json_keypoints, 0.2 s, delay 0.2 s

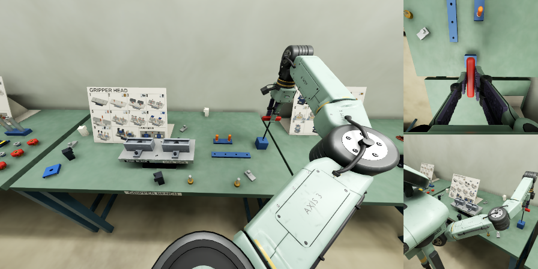R 769 -308 193, 0 0 -100, 100 0 0, 15. Base. Head 1 41. Camera 240 2 538, 76 2 -65, 2 -100 0
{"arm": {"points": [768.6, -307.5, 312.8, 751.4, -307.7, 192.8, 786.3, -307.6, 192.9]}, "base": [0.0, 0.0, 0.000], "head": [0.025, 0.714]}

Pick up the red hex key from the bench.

{"arm": {"points": [768.2, -304.8, 317.4, 758.2, -305.1, 197.4, 778.4, -304.9, 197.4]}, "base": [0.2, 0.2, 0.000]}
